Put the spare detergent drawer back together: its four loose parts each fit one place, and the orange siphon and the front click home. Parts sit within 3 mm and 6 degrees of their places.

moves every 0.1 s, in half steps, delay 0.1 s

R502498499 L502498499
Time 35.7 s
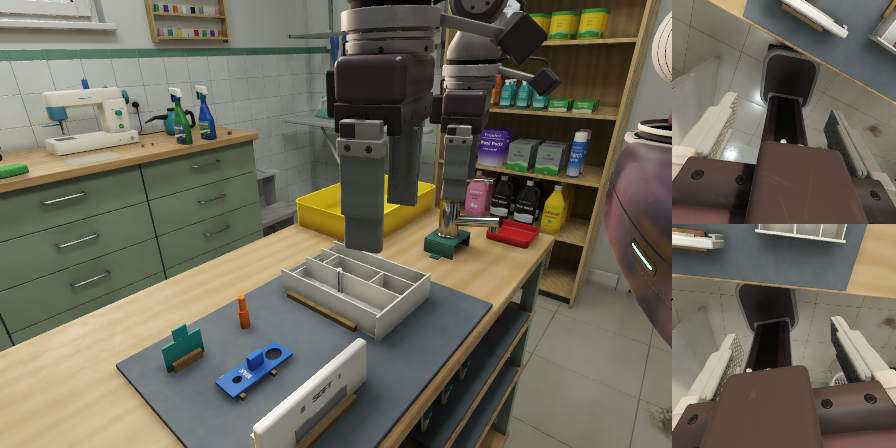C524 R546545377500600500542500591094e578427366 L512534324500600501542500591094e545425291

B502497495
B507490481
B514481463
B519474447
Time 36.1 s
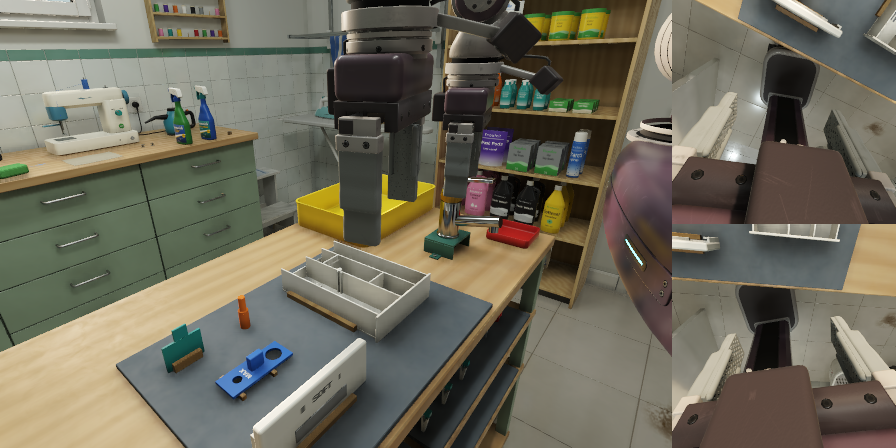C524 R548545381501600500545499589094e579427368 L512533329500600501545499589094e544425294

B522469438
B522468437
B521470442
B516477454
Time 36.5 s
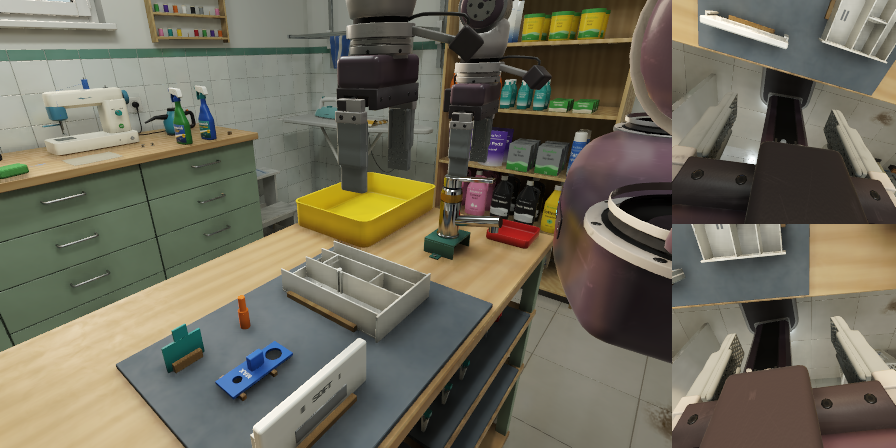C524 R559545406501600499560500580094e587427385 L514534362500600500560500580094e540425318

B510486471
hold
hold
hold
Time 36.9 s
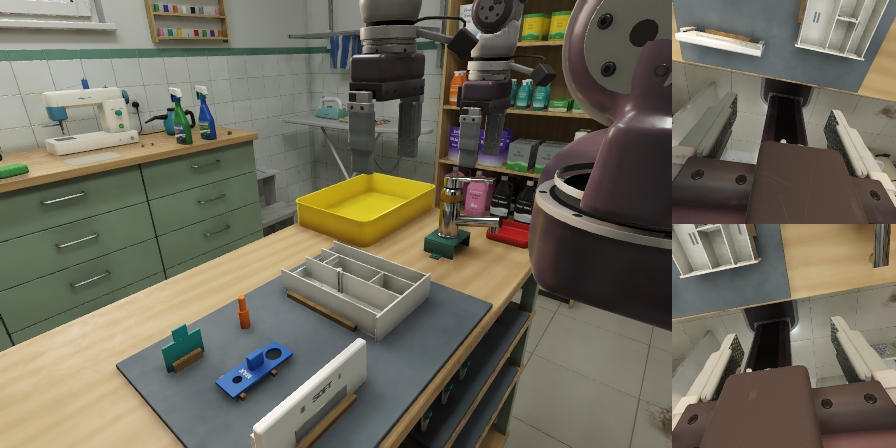C524 R565545414500600499566500575094e593427394 L518533373500600501566500575094e540425331

hold
hold
hold
hold
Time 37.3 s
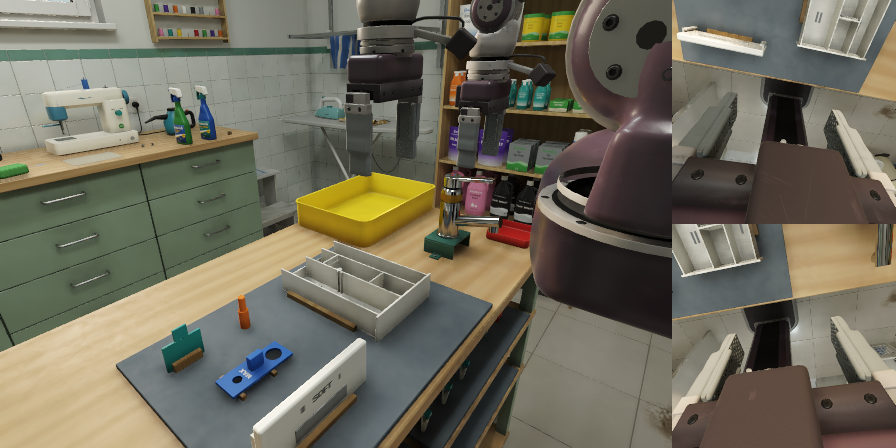C524 R565545413501600500566500575094e592427394 L517533372500600501566499575094e540425331

hold
hold
hold
R511498505500504500500 L496512491500490500497
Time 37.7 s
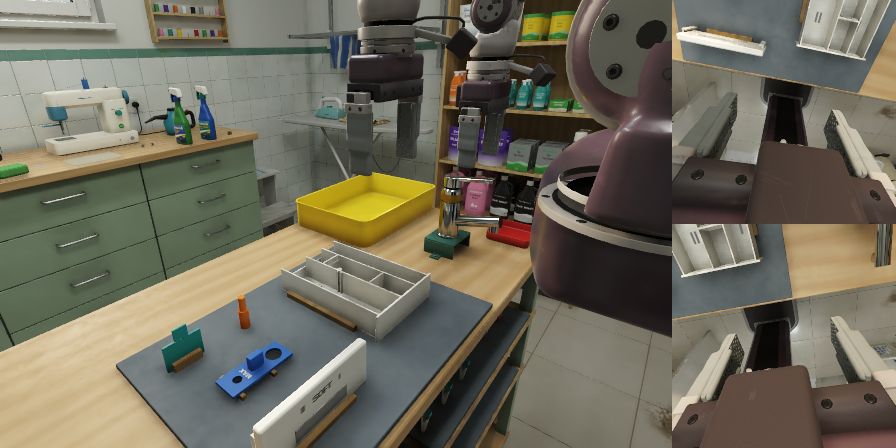C524 R565545413501600500566500576094e592427394 L517533372500600501566499575094e540425331

R522500514500512500500 L488528484500476500488
R536500523500520500500 L479552471500456500500
R551498533500528500500 L468574459500438500490
R558498540502532499500 L462586451500428500500
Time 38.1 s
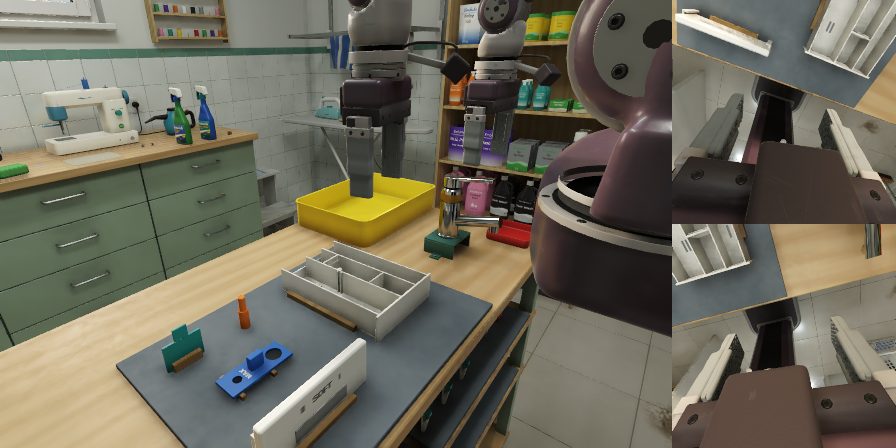C524 R570545417500600499573500568094e594427395 L514542368500600501546499589072e537427333

R562498542502534499500 L460590448500422503490
R565498542502536499500 L460592445500420503500
R565498542502536499500 L461592446501422502490
R563500543502536499500 L461592446501422502500
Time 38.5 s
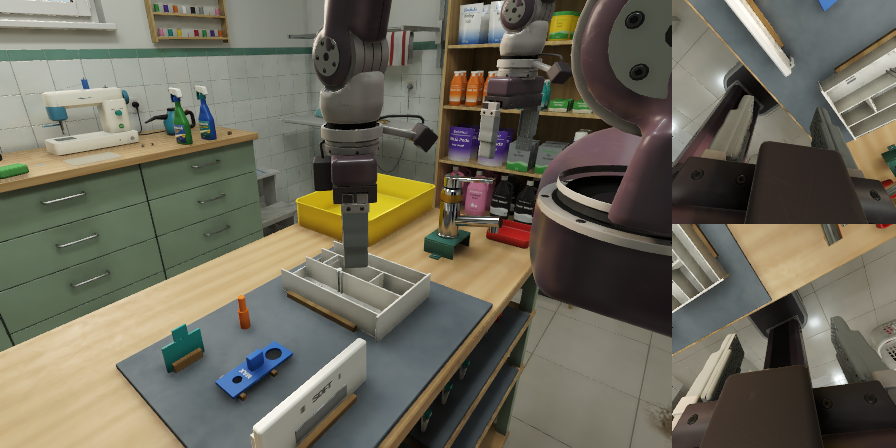C524 R583545426499600499588501548094e600426398 L505561358501600500492500600052e523437340

R563498543503536498500 L460592448500422503491
R561498540503534498500 L463588448498424501500
R558498537502532499500 L465584451498430501497
R547498528502524499500e511502512 L475564461500446503500e471564474
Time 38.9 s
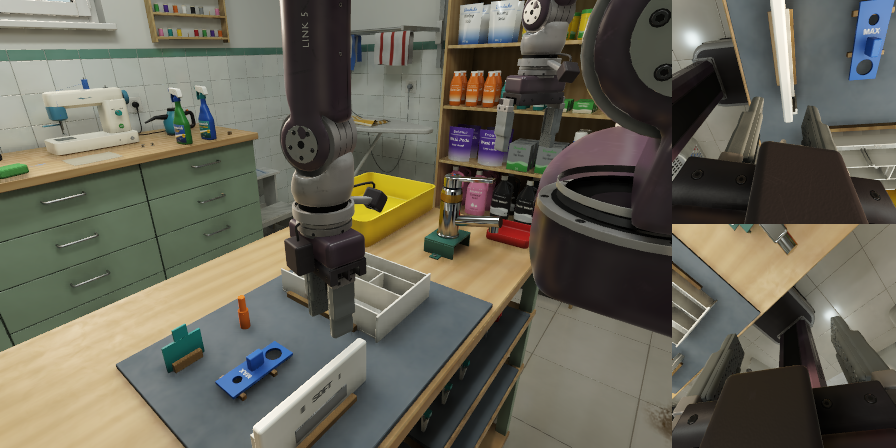C524 R595545434499600499597501525094e606427402 L496580347501600500441501581040e506452341

R533498518502516499500 L486542473502464503500
R517498507502508499500 L495518486502482503500
R507498503 L500504493
hold
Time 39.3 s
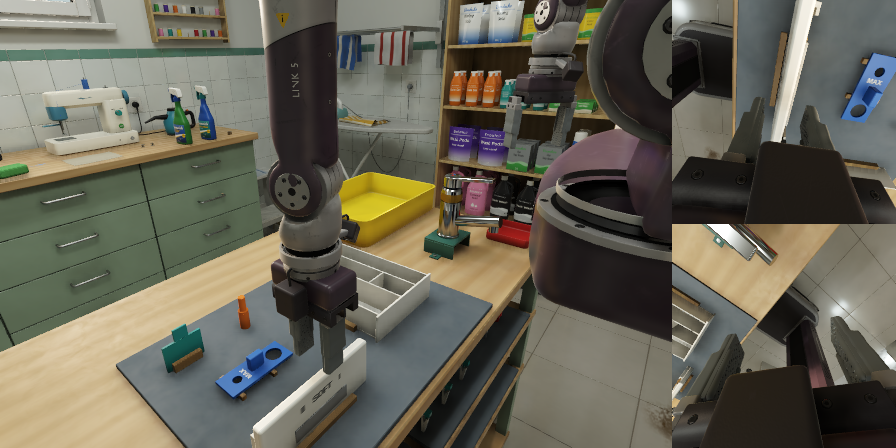C524 R600545438499600500599501514094e609427404 L493588343500600501424499565040e503462336

hold
L500514500
L497530500
L496544498500502500500
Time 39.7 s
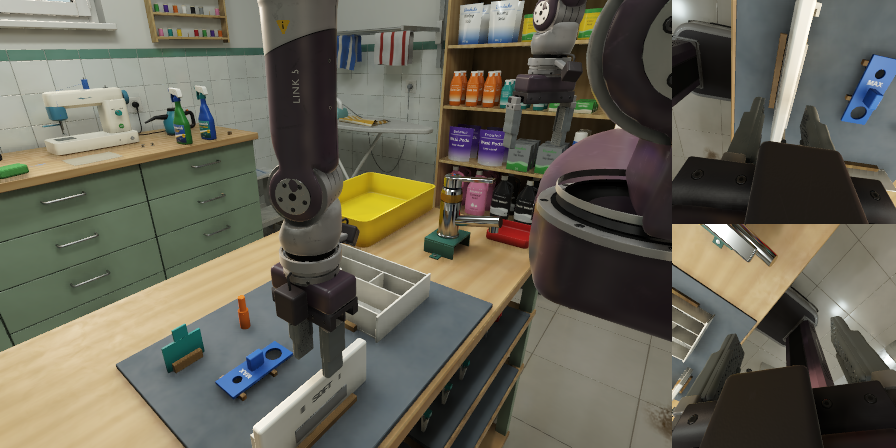C524 R600545438499600500599501515094e609427405 L493590343500600501424499565040e502463336

L496548498
L498538497
L499522498
L500508500
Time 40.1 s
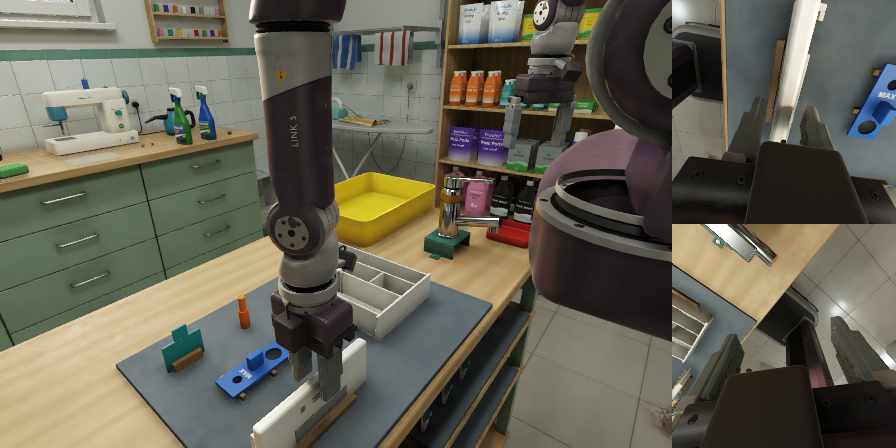C524 R600545438499600500599501515094e609427405 L492599343500600500425500566040e501473337

L502502499
hold
L502498499500500500460
hold
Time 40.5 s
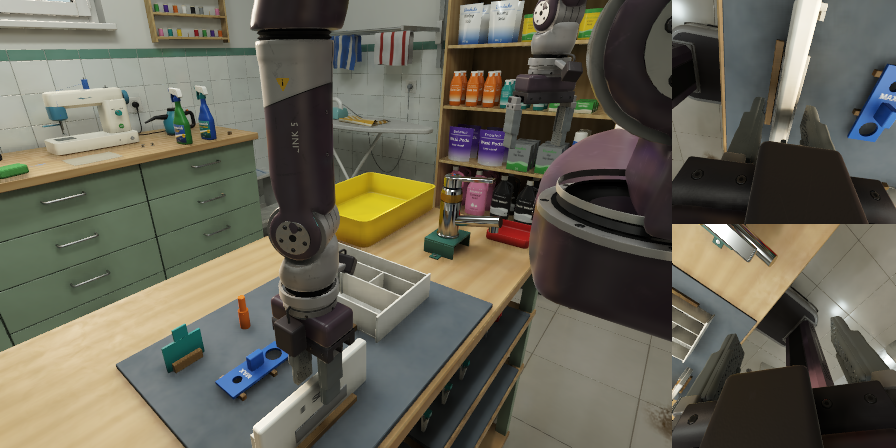C524 R600545438499600500599501515094e609427405 L492600343500600501425499566040e501474336

hold
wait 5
L500498497
hold
hold
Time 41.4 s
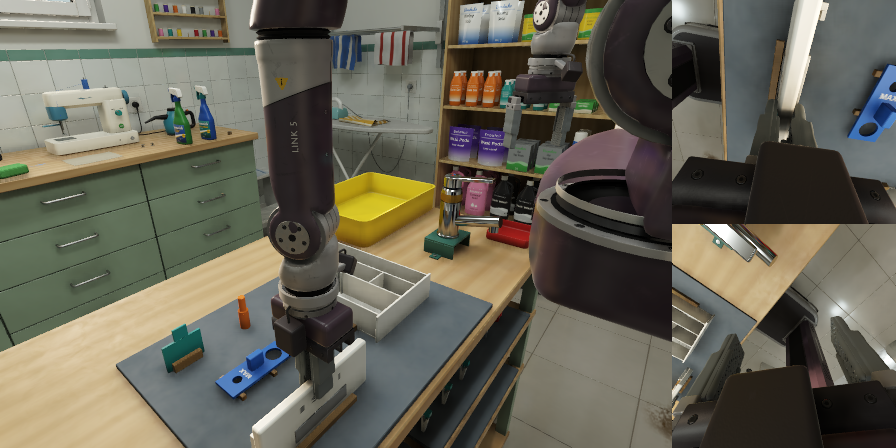C524 R600545438499600500599501515094e609427405 L492600343500600500425500566015e501474337

hold
L503486498
L504474499
L505456504
L511442512
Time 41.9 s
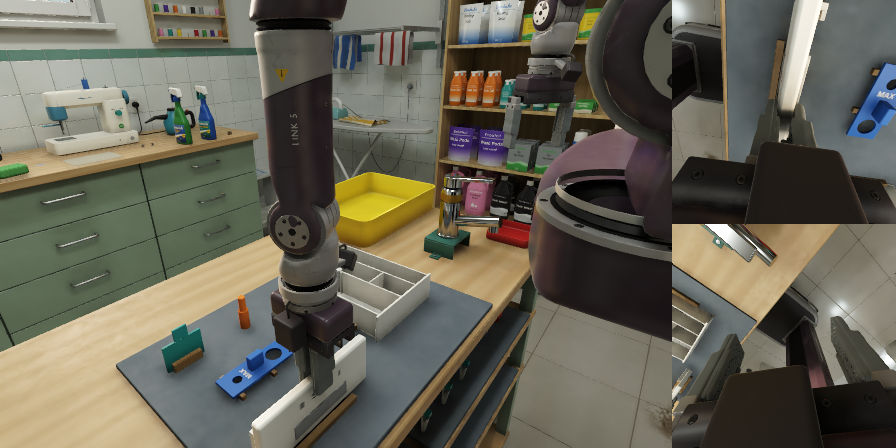C524 R600545438499600500599501515094e609427405 L492598343500600501425499566015e501471336

L524440530
L539444548
L552456566
Re500500500 L559470578e542470576
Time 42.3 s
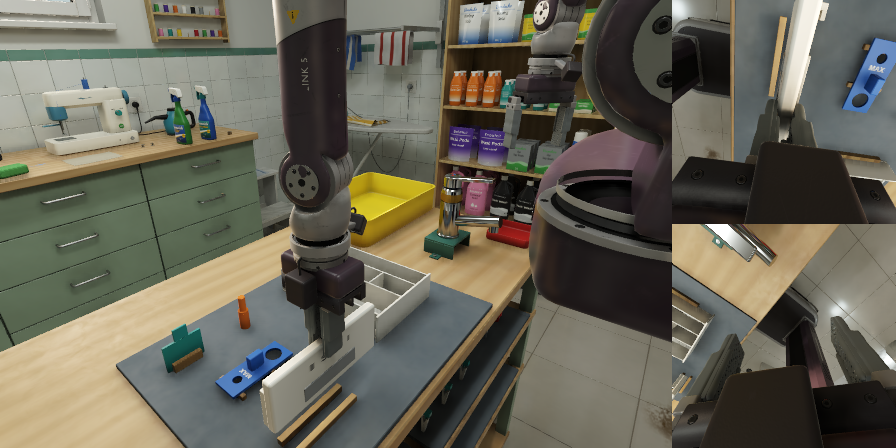C524 R600545438499600500599501515094e609427405 L497586349499600501425499566015e505460342

L562482586
L559490586500500500500
L549494571
L536496553
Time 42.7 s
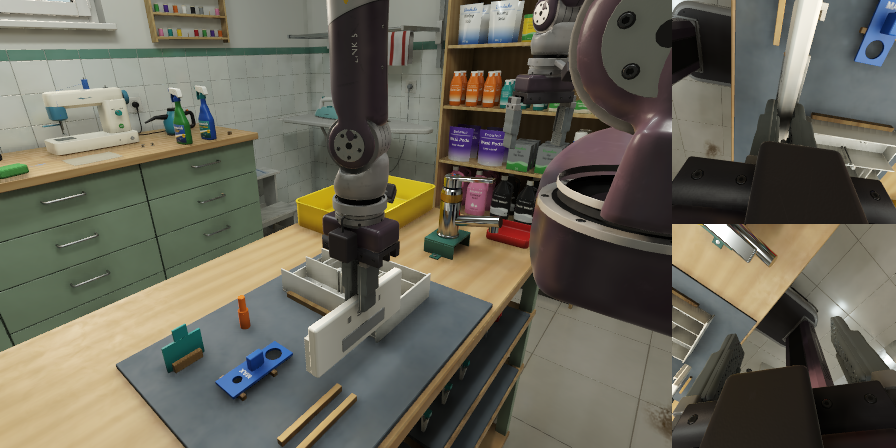C524 R600545438499600500599501515094e609427405 L510582365499600500425499566015e515456358

L529496543
L528496539
L537496552
Re500500503 L550498573e558506532
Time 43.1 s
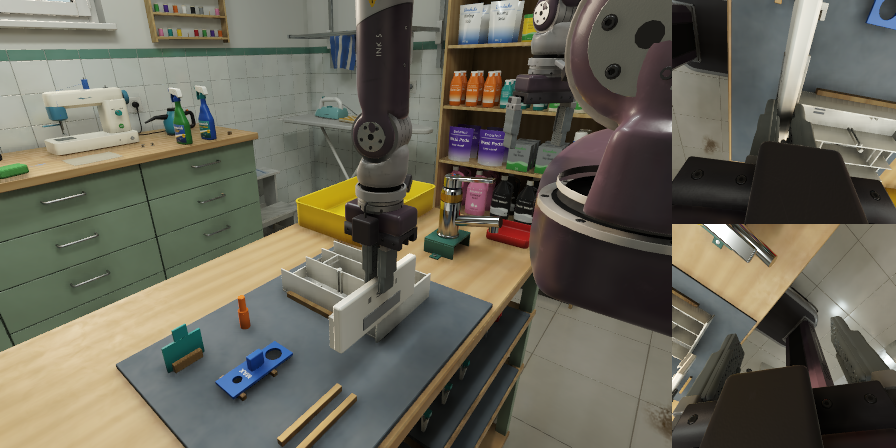C524 R600545438499600500599501515094e609427404 L517582375500600501425499566015e521456366

L556498585
L559498586497498502500
L549498568
L532510538
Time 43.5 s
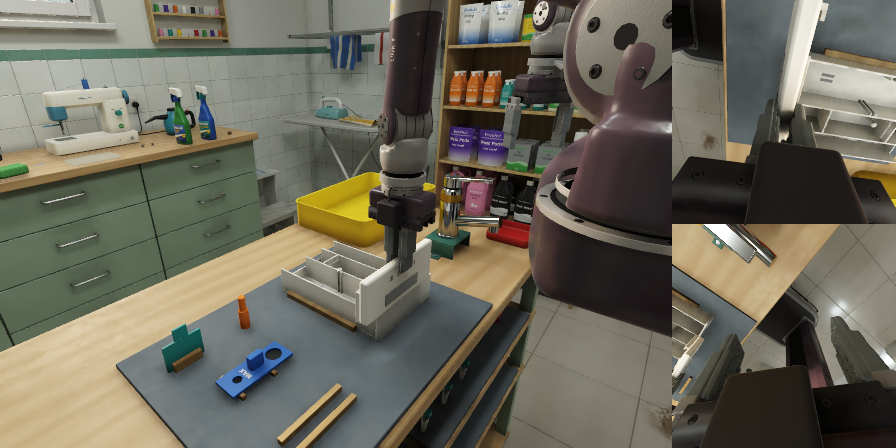C524 R600545438499600500599501515094e609427404 L528582391499600499425500566015e534458372

L514506517
L505502504
hold
hold
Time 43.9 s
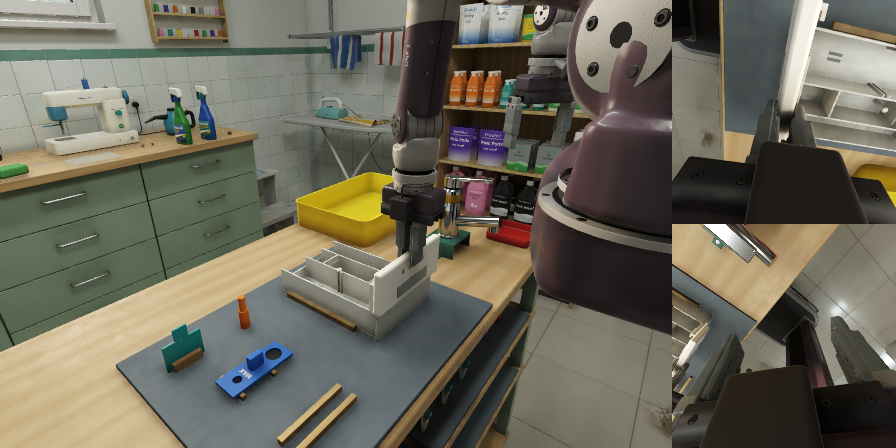C524 R600545438499600500599501515094e609427405 L533583397500600500424500565015e537460375

L502500499
L508502501498502504500
L515506504497502507500
L512508503
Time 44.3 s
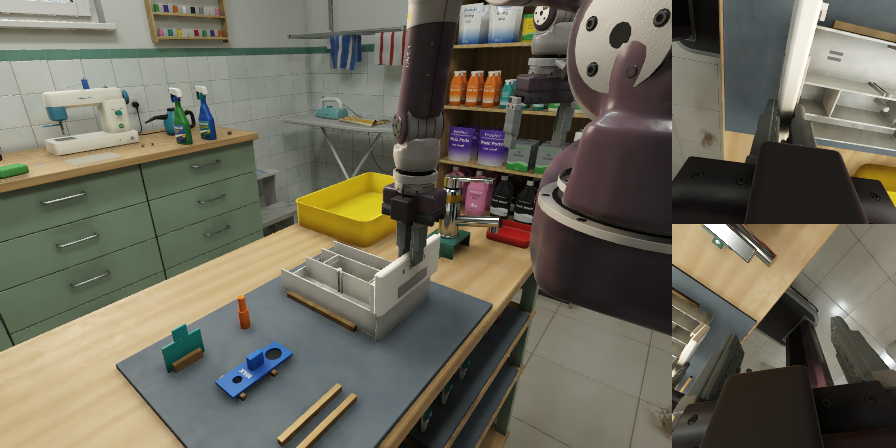C524 R600545438499600500599501515094e609427405 L533584397499600499425500566015e538461375

L504510499
L496508495500500500500
L494506492
L497504492502500499500
